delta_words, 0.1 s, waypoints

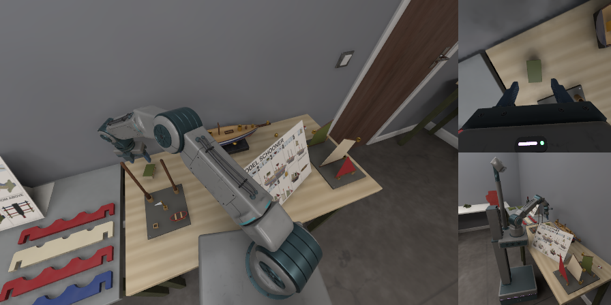R -410 667 496, 2 99 14, 100 -2 4, 68. Base. Head -7 51. Camera 802, 0 78 63, 100 0 0

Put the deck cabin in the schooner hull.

R right 1 down 38 cw 1 B501500500 E500499
